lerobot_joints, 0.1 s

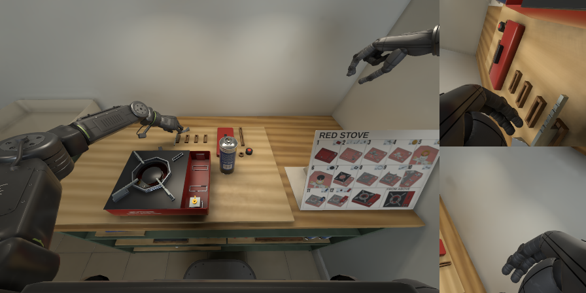R joints 113 77 -82 94 110 -66 -12, 523 -359 408, 26 16 -95, 81 51 30, 20, tips 13 23 104, 20 56 106, 5 56 105, -8 34 56, -18 33 50. L joints 82 41 -98 62 127 -42 -98, 669 218 81, 48 2 -88, -2 100 1, 22, tips 13 -22 105, 20 -57 106, 6 -56 105, -9 -34 56, -18 -33 50. Torso joints 748. Base. Head 0 48. Camera 133 -1 567, 67 0 -74, 0 -100 0
{"right_j1.pos": 112.7, "right_j2.pos": 77.3, "right_j3.pos": -81.7, "right_j4.pos": 94.2, "right_j5.pos": 109.5, "right_j6.pos": -66.2, "right_j7.pos": -12.2, "right_grip.pos": 24, "right_thumb_x.pos": 12.6, "right_thumb_y.pos": 23.2, "right_thumb_z.pos": 104.5, "right_index_x.pos": 20.3, "right_index_y.pos": 55.5, "right_index_z.pos": 105.7, "right_middle_x.pos": 5.0, "right_middle_y.pos": 55.5, "right_middle_z.pos": 105.2, "right_ring_x.pos": -8.0, "right_ring_y.pos": 33.8, "right_ring_z.pos": 55.8, "right_little_x.pos": -17.6, "right_little_y.pos": 32.7, "right_little_z.pos": 50.4, "left_j1.pos": 81.6, "left_j2.pos": 40.7, "left_j3.pos": -97.5, "left_j4.pos": 61.8, "left_j5.pos": 127.4, "left_j6.pos": -42.3, "left_j7.pos": -97.9, "left_grip.pos": 27, "left_thumb_x.pos": 12.6, "left_thumb_y.pos": -21.9, "left_thumb_z.pos": 104.9, "left_index_x.pos": 20.3, "left_index_y.pos": -56.8, "left_index_z.pos": 105.7, "left_middle_x.pos": 5.7, "left_middle_y.pos": -56.5, "left_middle_z.pos": 105.3, "left_ring_x.pos": -8.7, "left_ring_y.pos": -34.0, "left_ring_z.pos": 55.6, "left_little_x.pos": -17.7, "left_little_y.pos": -32.9, "left_little_z.pos": 50.0, "t1.pos": 748.4, "forward.pos": 0.0, "left.pos": 0.0, "turn_left.pos": 0.0, "pan.pos": 0.0, "tilt.pos": 47.9}

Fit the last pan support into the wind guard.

{"right_j1.pos": 112.7, "right_j2.pos": 77.3, "right_j3.pos": -81.7, "right_j4.pos": 94.2, "right_j5.pos": 109.5, "right_j6.pos": -66.2, "right_j7.pos": -12.1, "right_grip.pos": 24, "right_thumb_x.pos": 12.6, "right_thumb_y.pos": 23.0, "right_thumb_z.pos": 104.5, "right_index_x.pos": 20.3, "right_index_y.pos": 55.5, "right_index_z.pos": 105.7, "right_middle_x.pos": 4.9, "right_middle_y.pos": 55.5, "right_middle_z.pos": 105.3, "right_ring_x.pos": -8.0, "right_ring_y.pos": 33.9, "right_ring_z.pos": 55.8, "right_little_x.pos": -17.4, "right_little_y.pos": 32.7, "right_little_z.pos": 50.5, "left_j1.pos": 78.3, "left_j2.pos": 39.1, "left_j3.pos": -95.6, "left_j4.pos": 58.2, "left_j5.pos": 128.6, "left_j6.pos": -43.0, "left_j7.pos": -101.6, "left_grip.pos": 27, "left_thumb_x.pos": 12.7, "left_thumb_y.pos": -21.8, "left_thumb_z.pos": 104.9, "left_index_x.pos": 20.2, "left_index_y.pos": -56.5, "left_index_z.pos": 105.7, "left_middle_x.pos": 5.7, "left_middle_y.pos": -56.5, "left_middle_z.pos": 105.3, "left_ring_x.pos": -8.7, "left_ring_y.pos": -34.0, "left_ring_z.pos": 55.0, "left_little_x.pos": -17.4, "left_little_y.pos": -32.9, "left_little_z.pos": 50.2, "t1.pos": 748.3, "forward.pos": 0.0, "left.pos": 0.2, "turn_left.pos": 0.0, "pan.pos": -0.1, "tilt.pos": 47.9}
